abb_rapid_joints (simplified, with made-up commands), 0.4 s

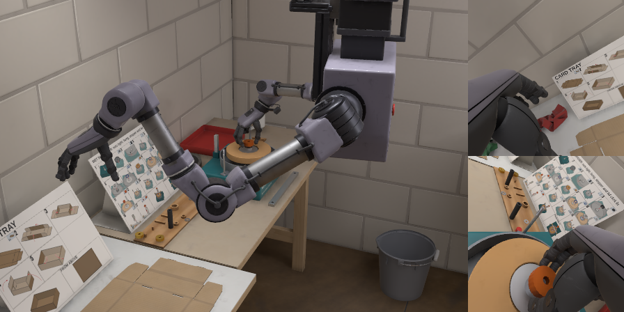R joints 6 57 70 87 -62 -58, 438 -607 172, 0 -2 -100, 84 54 -1, 45, tips 15 17 125, 23 76 126, 5 77 125, -11 40 66, -27 38 59. L joints 54 27 96 28 -112 3, 593 425 527, 0 0 -100, -100 0 0, 96, tips 15 12 123, 26 -105 124, 5 -106 125, -16 -106 122, -40 -102 103. Torso joints 663. Base. Camera -54 1637 1202, 22 -88 -43, -97 -23 -1
T_ROB_R: MoveAbsJ [5.9,56.9,70.5,86.6,-62.3,-57.8], v10, fine, tool0;
T_ROB_R: g_MoveTo 44.5;
T_ROB_R: Set_thumb [15.1,16.8,124.6];
T_ROB_R: Set_index [23.1,76.2,125.6];
T_ROB_R: Set_middle [5.0,76.5,125.4];
T_ROB_R: Set_ring [-11.3,40.3,65.9];
T_ROB_R: Set_little [-27.1,37.7,59.1];
T_ROB_L: MoveAbsJ [53.6,27.0,96.5,28.0,-112.4,3.1], v10, fine, tool0;
T_ROB_L: g_MoveTo 96.0;
T_ROB_L: Set_thumb [15.0,12.0,123.1];
T_ROB_L: Set_index [25.9,-105.4,124.4];
T_ROB_L: Set_middle [5.0,-106.2,125.3];
T_ROB_L: Set_ring [-16.1,-106.3,121.7];
T_ROB_L: Set_little [-39.7,-102.0,103.2];
Set_torso [663.1];
Set_base [0.0,0.0,0.0];

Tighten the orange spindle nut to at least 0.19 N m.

T_ROB_R: MoveAbsJ [12.4,54.8,64.0,87.3,-70.8,-68.7], v80, fine, tool0;
T_ROB_R: g_MoveTo 44.4;
T_ROB_R: Set_thumb [15.3,17.1,124.6];
T_ROB_R: Set_index [22.9,76.4,125.6];
T_ROB_R: Set_middle [5.0,76.4,125.4];
T_ROB_R: Set_ring [-11.3,40.4,66.0];
T_ROB_R: Set_little [-27.1,37.8,59.0];
T_ROB_L: MoveAbsJ [53.6,27.0,96.4,28.0,-112.3,3.1], v10, fine, tool0;
Set_base [0.0,-0.1,0.0];
